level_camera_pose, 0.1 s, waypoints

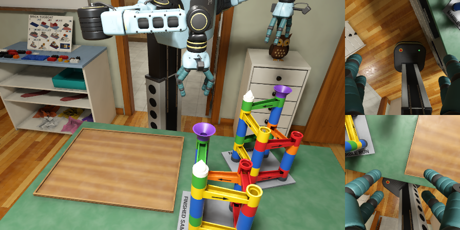R 73 360 697, 0 100 -1, -100 0 -9, 60, tips 19 -38 131, 19 38 131, -19 38 131, -19 -38 131. L 435 265 987, 0 100 0, -64 0 -77, 112, tips 19 66 131, 19 -66 131, -19 -66 131, -19 66 131. Base. Camera 661, 0 55 83, 100 -1 0
R518590424500600499400500491060t500500500i500500500m500500500r500500500 L609566497500600500436500423112t500500500i500500500m500500500r500500500 B500500500

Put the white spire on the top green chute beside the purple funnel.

R516591425500600499400500491059
